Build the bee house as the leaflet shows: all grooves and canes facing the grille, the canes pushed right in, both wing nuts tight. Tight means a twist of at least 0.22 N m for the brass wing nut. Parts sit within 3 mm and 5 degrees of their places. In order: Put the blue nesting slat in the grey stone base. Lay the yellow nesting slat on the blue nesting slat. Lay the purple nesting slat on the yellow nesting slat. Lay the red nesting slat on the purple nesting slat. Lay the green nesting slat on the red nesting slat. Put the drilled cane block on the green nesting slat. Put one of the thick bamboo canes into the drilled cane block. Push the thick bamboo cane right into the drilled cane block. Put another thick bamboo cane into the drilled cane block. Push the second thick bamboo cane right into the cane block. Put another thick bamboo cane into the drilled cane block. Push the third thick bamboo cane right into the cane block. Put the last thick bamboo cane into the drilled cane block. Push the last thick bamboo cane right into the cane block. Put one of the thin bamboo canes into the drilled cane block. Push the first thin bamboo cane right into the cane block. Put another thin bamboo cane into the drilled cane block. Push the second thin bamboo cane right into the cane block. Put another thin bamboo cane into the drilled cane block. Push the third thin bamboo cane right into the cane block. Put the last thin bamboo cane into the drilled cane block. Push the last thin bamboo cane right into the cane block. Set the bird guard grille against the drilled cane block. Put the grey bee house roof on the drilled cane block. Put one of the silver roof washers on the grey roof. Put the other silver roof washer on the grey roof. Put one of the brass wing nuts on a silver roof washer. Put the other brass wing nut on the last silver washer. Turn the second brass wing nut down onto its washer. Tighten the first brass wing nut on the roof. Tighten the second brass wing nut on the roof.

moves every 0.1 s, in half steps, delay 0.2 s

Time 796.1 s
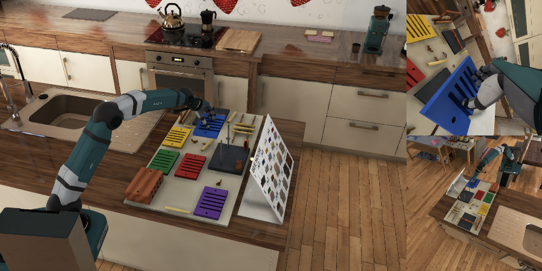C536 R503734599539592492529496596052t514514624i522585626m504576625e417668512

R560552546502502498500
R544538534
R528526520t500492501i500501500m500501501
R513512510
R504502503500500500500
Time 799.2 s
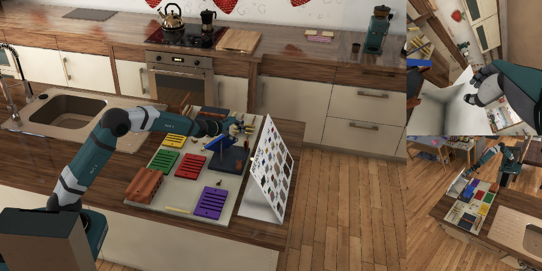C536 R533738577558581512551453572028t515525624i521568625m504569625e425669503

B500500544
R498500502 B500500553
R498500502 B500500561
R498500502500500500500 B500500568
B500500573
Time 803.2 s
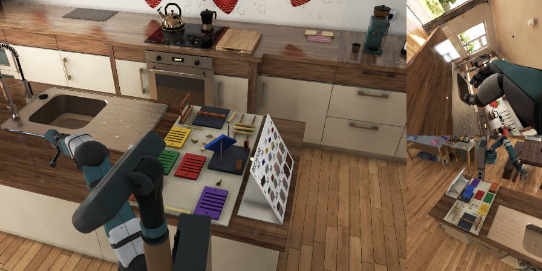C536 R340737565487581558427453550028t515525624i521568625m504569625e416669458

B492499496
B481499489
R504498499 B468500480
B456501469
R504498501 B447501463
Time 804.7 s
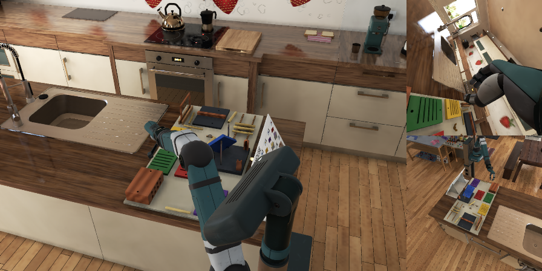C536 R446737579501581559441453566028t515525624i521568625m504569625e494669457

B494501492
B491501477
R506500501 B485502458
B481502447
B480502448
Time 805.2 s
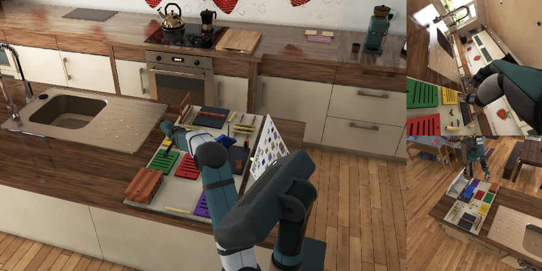C536 R459738580504581559444453568028t515525624i521568625m504569625e505669456

B484502458
B490502474
hold
R496500499
R496500499
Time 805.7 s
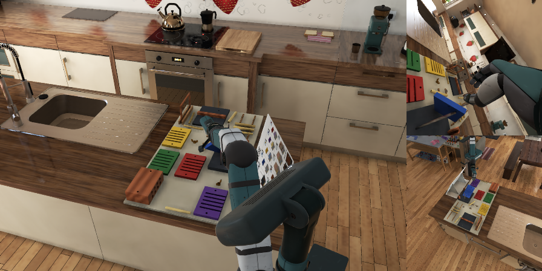C536 R504737586515581557458453577028t515525624i521568625m504569625e523669456

hold
hold
R500508502 B500500500
R499520504
R501538510
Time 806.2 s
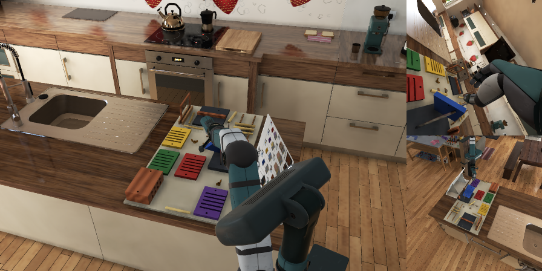C536 R503738586514581557457453577028t515525624i521568625m504569625e523669456

R504552515
R504560517500500498500
R502558514
R501544510
R501526506
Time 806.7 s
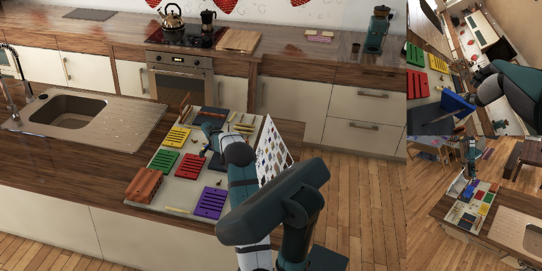C536 R503748589515581557457453577028t515525624i521568625m504569625e522674462

R502512502
hold
hold
R501508504
R503518510
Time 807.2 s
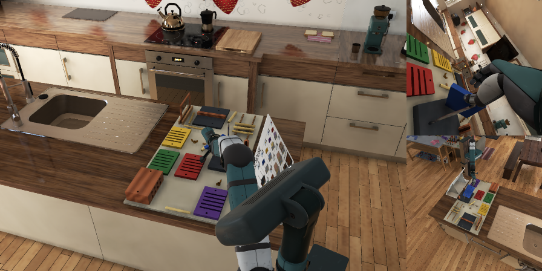C536 R504755590515580557457453577028t515525624i521568625m504569625e522678465

R506526519502502502500
R507530521
R506528519
R504520515500500500500
R502516512
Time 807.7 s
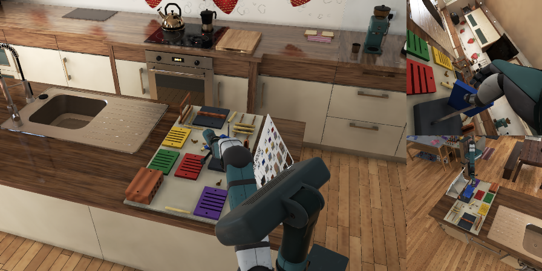C536 R505761594515580558458452577028t515525624i521568625m504569625e522683469

R503514508500500500500
R501508506
hold
hold
R500500498
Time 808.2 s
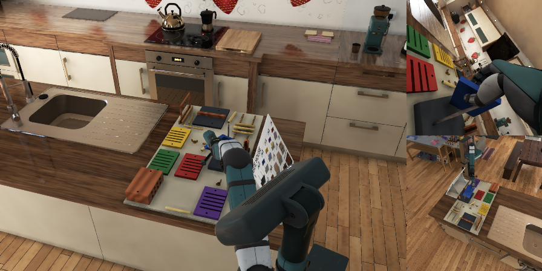C536 R505764597516580557459453578028t515525624i521568625m504569625e522687471

Rt500505500i500497500m500496500
hold
Rt500505500i500497500m500496500
Rt500504500i500497500m500495500
Rt500504500i500497500
Rt500504500i500497500m500495500
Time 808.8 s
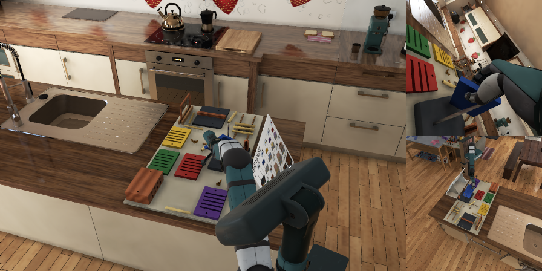C536 R505764597516580557459452578019t515530624i521565625m504564625e522687471

Rt500504500i500496500m500495500
Rt500504500m500495500
Rt500499500i500496501m500501500
Ri500496500
Ri500495500m500501499
Rt501512497i500495498m500495499
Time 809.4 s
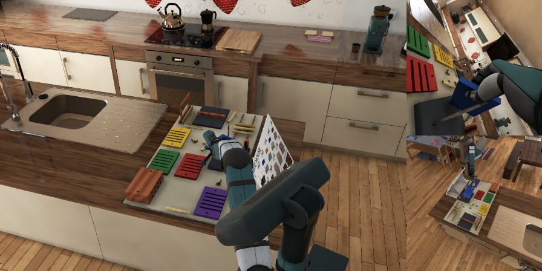C536 R505764597516580558459452578012t515533625i521559626m504560626e522687471

Rt502522493i500490496m500492498
Rt503529488i499486493m500490496
Rt503526489i499484493
Rm501490495
hold
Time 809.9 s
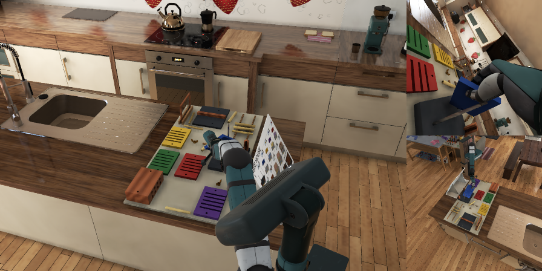C536 R505764597516580558459452578007t515536624i521558625m504558625e522687471

hold
R498490502
R496480503
R496472503
R496470503
R496470503
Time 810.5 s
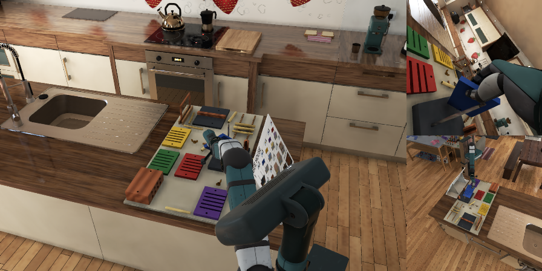C536 R505763597516580557459453578007t516536624i522558625m505558625e522687471

R496476503
R496486501
hold
hold
hold
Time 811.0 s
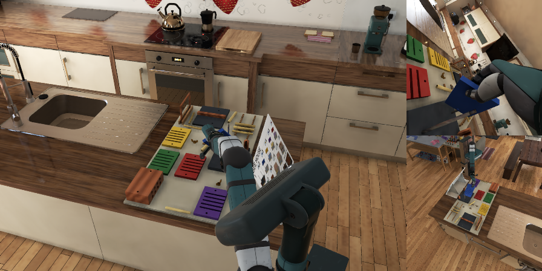C536 R504757598515580557458453578007t516536624i522558625m505558625e522685470

R500486500
R500470500
R498448500
R498432500
R496422499500500500500
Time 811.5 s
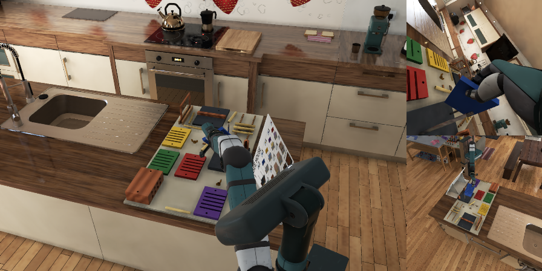C536 R504753598515580557458452578007t516536624i522558625m505558625e522683469

R496422499
R498422500
R502420500
R515418494502502500500
R532414486506506503500
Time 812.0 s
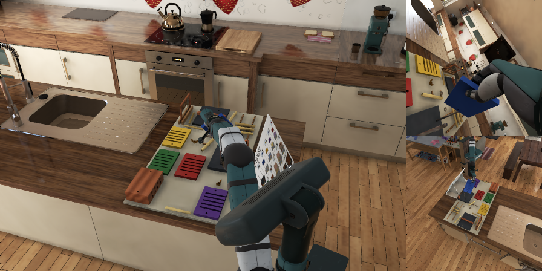C536 R503734598515580557458452577007t516536624i522558625m505558625e522677464

R554418475505510507500
R571424469507512509500
R581430467509514509500
R585436465509516509500
R590446462509516509500
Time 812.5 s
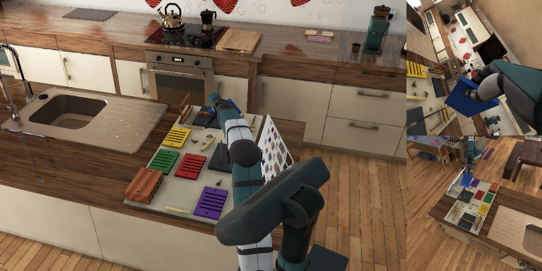C536 R513712594515579560465448578007t516536624i522558625m505558625e527667455

R596456459509518509500
R601470457511518510500
R605484458511520510500
R607494458511520510500
R605498456513520510500t501525490i498483493m500489495
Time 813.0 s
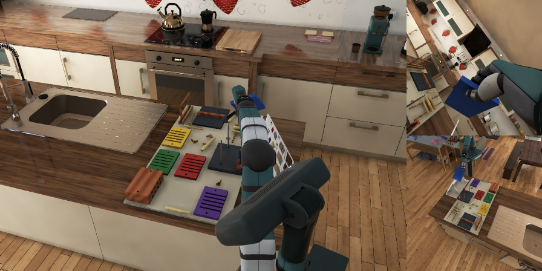C536 R537699583517575564483438577007t516536624i522558625m505558625e533657442

R605500456513520508500
R607502456513520508500
R609502456513520508500
R607500456513520508500
R607500456513520508500
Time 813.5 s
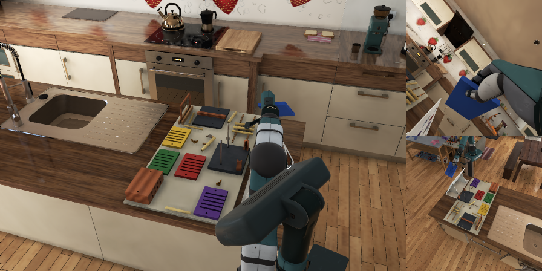C536 R565698572523569569503429570007t516536624i520558625m505557625e539653433

R607502454513520506500
R607502454515520506500
R607502456515520506500
R607506456516520504500
R605512456516520504500
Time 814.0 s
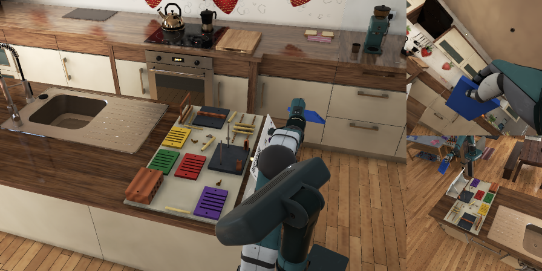C536 R593698560531561573520421558007t516536624i520558625m504557625e544653429

R605518454514518504500
R603518455514518504500
R596520459514518502500
R586520463514514502500
R564516472510510501500t500524490
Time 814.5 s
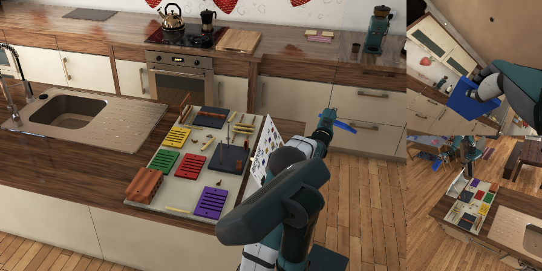C536 R620701549541553574533416542007t516536624i520558625m504557625e551655431

R541508479506508499500
R520504489
hold
hold
hold
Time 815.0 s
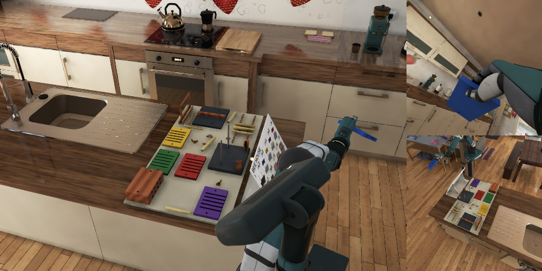C536 R635705543547548574537413532007t516536624i520558625m504557625e557657433

B500500503
B500500514
B500500529
B500500543
R498498502 B500500554
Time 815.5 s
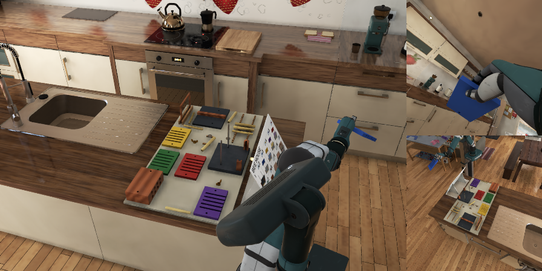C536 R634705543547548574537413533007t516536624i520558625m504557625e557657433

B500500564
R498500500500500500500 B500500570
R496500499t499524490 B500500574
B500500574
B500500570
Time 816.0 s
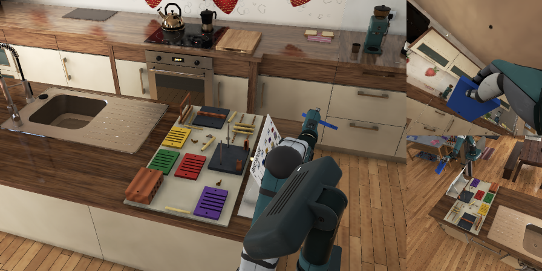C536 R604704558532548582530413539007t516536624i520558625m504557625e548657435

B500500563
B500500554
R502498500 B500500542
B500500528
R502500498 B500500513
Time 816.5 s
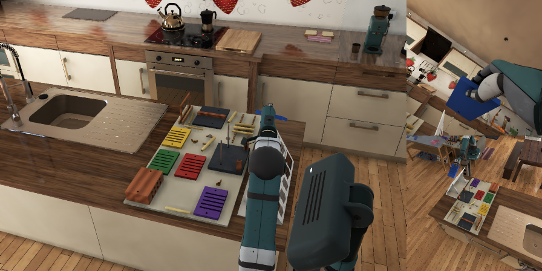C536 R556705567508548587518413546007t516536624i520558625m504557625e537657434

R502500498 B505500508
B515500516
B527501530
R490500501 B539502544
R492500499 B549502554
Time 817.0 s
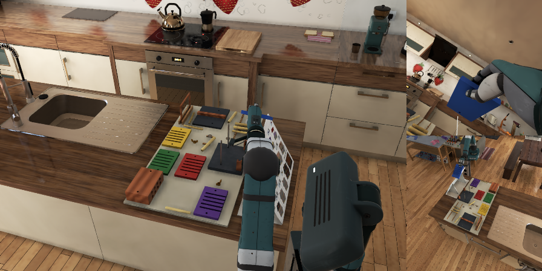C536 R542704568502548588515413547007t516536624i520558625m504557625e531657434

B557503562
B562504569
R496498497 B564504571
B564504570
B560504567
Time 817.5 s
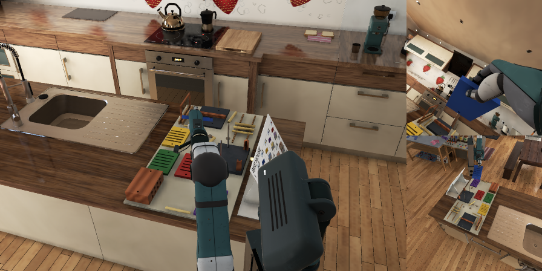C536 R484705563485548587506413549007t516536624i520558625m504557625e496657428

B554503561
B546502550
R504498501 B536502539
R504498501 B524501527
B512501511
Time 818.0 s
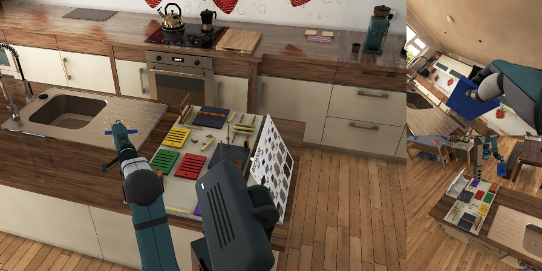C536 R407705537464548580493413549007t516536624i520558625m504557625e458657413

R508500503t498524490i500483493m500489494 B508500497
B514500484
B527500469
R492498497 B540499455
B551498442
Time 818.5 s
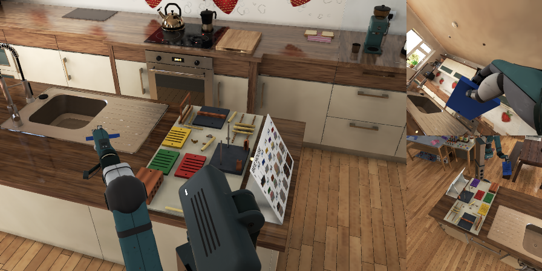C536 R397705532461548579492413549007t515536624i522558625m504558625e449657408

R502500500 B558497435
R500500500500500500500 B562496430
R500500500 B564496427
B563496429
B560496433
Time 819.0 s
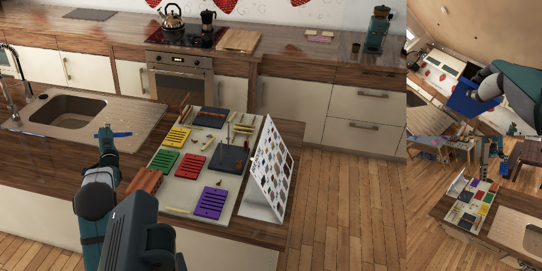C536 R405704535478548585502413549007t514536624i522558625m504558625e431657403

B554497440
Rt501524490i498484493 B544497452
R502500500 B533498464
B521499478
hold
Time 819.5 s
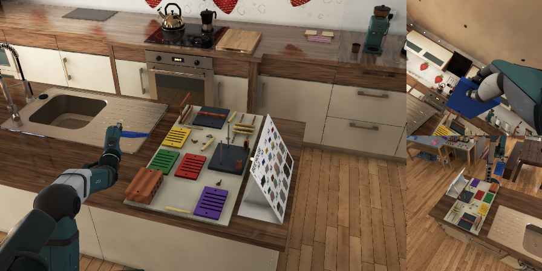C536 R415705537499548588513413548007t514536624i522558625m504558625e411657402

R500498500
hold
hold
hold
hold
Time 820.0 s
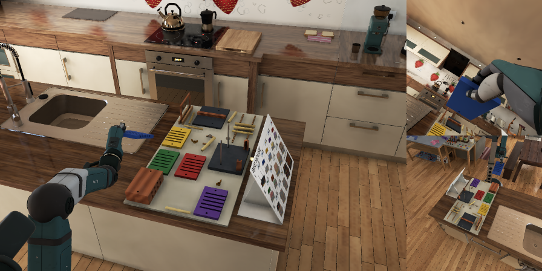C536 R417705537502548588515413547007t515536624i521558625m503558625e407657403

R502500498
hold
hold
hold
R500512500502500498500
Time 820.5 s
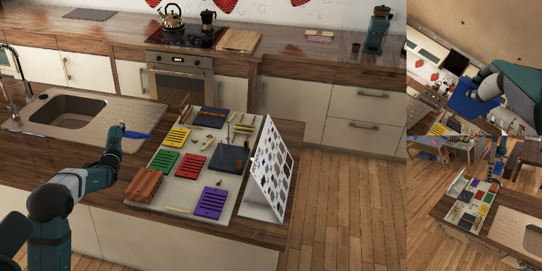C536 R416705537502548588515413547007t515536624i521558625m503558625e407657403

R500530500504500499500
R498560500506500497500
R498584500508500497500
R498602502511500495500
R498612502513500496500
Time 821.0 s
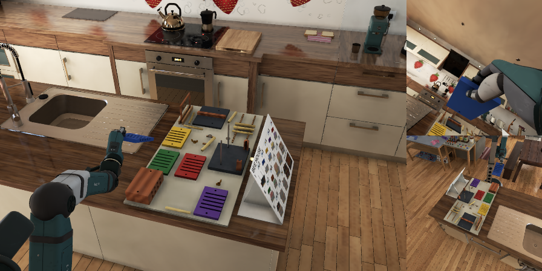C536 R416709537502546589514412545007t515536624i521558625m503558625e407660407

R498614500513500494500
R498614500513500494500
R498614500513500496500
R498612502513500496500
R498610500515502494500
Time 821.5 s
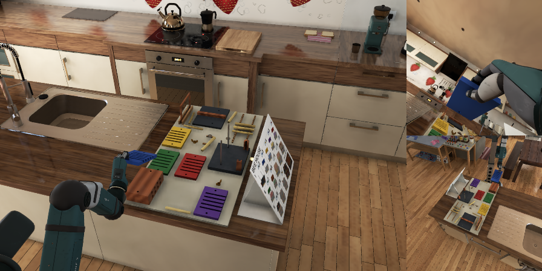C536 R416740537505536593510407535007t515536624i521558625m503558625e409677426

R498606500517502492500
R498594500521502493500
R498582498525502491500
R499570496525502491500
R499558496521502493500m501488494
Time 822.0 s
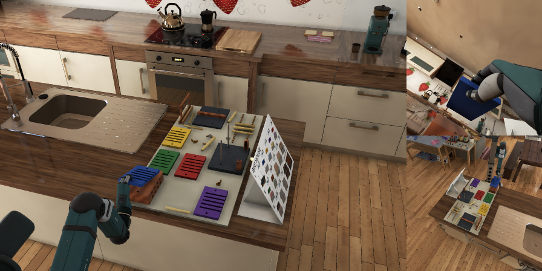C536 R416768538507521597505402521007t515536624i521558625m503558625e410705441

R498540498515502494500
R498526498508502497500
R498518500506500499500
R498516500504500499500
R500516500504500499500
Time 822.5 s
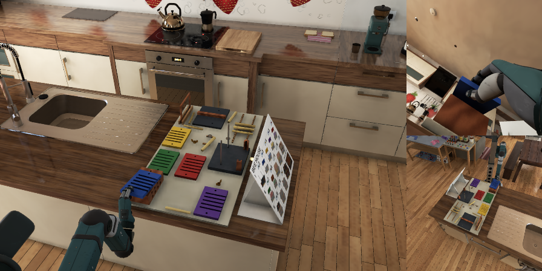C536 R415781537510504599499400504007t515536624i521558625m503557625e410727445

R500516500504500499500
R500514500
R500508500502500498500
R500504500
hold
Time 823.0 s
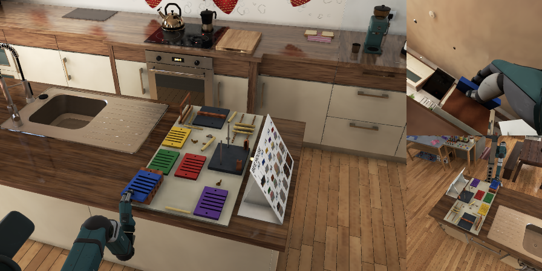C536 R415785537510500599499400501007t515536624i521557625m503557625e410734445

R500500500
hold
Rt501518493i500488495m501491495
Rt500506499i500496499m500497499
Rt500499500i500501500m500501500
Rt500498500i499504500m500504500
Rt500496499i500505500m500505500
Rt500492499i500509500m500509500
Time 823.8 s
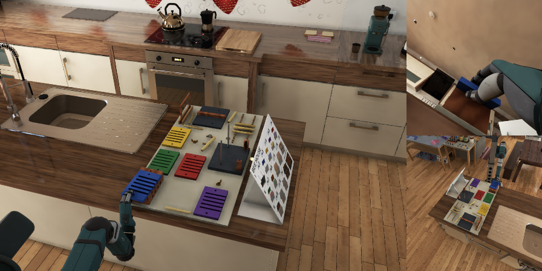C536 R415786537511500599498400500010t515534625i521558625m503558625e410735445

Ri500507500
Rt500496500i500504500m501504500
hold
hold
R498500488t501494500i500506500m500506500
